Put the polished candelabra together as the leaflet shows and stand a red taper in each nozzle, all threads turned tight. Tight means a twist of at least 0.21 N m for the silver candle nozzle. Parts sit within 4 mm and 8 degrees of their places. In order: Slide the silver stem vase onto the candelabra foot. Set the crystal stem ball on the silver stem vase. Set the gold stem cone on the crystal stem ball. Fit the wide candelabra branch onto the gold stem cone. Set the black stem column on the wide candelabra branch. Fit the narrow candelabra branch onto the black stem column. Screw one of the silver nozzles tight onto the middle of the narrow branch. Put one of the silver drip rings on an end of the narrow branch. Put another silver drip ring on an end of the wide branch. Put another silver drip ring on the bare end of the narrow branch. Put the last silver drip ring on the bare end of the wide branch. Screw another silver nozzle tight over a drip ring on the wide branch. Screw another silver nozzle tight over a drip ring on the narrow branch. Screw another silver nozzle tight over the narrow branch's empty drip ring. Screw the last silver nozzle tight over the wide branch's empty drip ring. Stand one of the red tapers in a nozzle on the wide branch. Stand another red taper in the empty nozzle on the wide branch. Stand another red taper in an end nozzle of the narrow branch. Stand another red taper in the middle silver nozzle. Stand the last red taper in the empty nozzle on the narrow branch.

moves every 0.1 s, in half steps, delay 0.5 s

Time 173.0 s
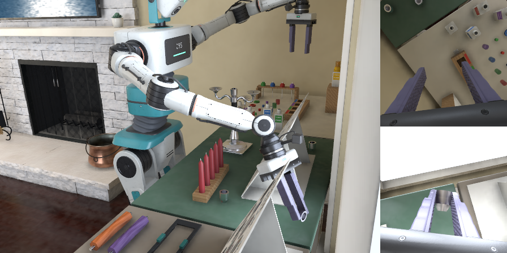C519 R570647469535586464430499429028e476567508 L622571686499600500434500575070e556525714

R429500533500464500500
R430500535501464502500
R429502538503464501500
R430506540502464499500
R431508541500464500500
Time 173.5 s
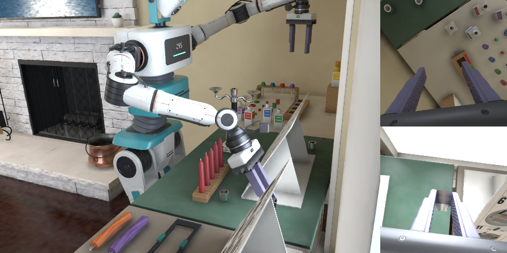C519 R551641475545587479458500409028e449561498 L622571686499600500434500575070e556525714

R434508542501464502500
R435510544501462502500
R435510546501462502500
R434512547501464502500
R434514549500464500500
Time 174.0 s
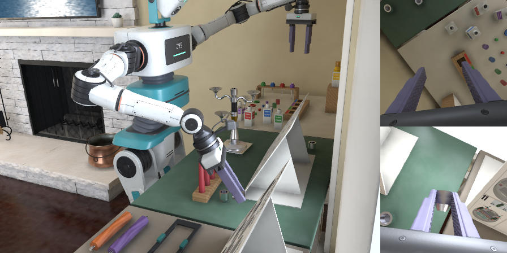C519 R531641485550586495491499400028e427558498 L622571686499600500434500575070e556525714

R437514550502464499500
R438516551503464501500
R439516553501464502500
R439518553500462500500
R439518553500462500500
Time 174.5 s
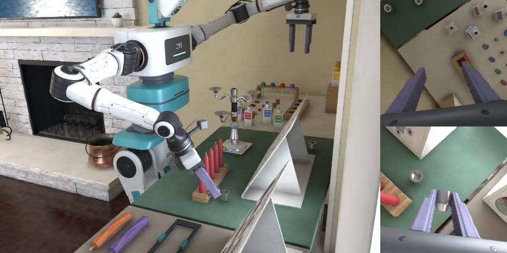C519 R513644498548587512526499403028e412555501 L622571686500600500434500575070e556525714

R440518555501464502500
R442520556501464502500
R444520555500464500500
R445520557500464500500e489500505
R446522559501464502500e491504504 Le500502500
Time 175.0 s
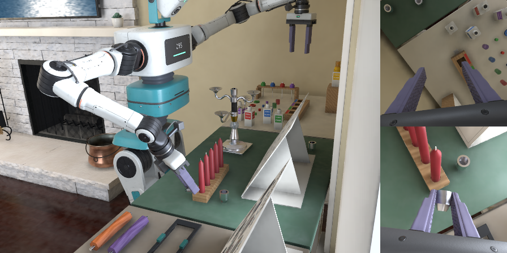C519 R495648512541587528557500418028e403552505 L622571686500600500434500575070e556525714

R452520553500466500500
R462516542500474500500
R472512531501482502500
R487506515
R497502504500498500500
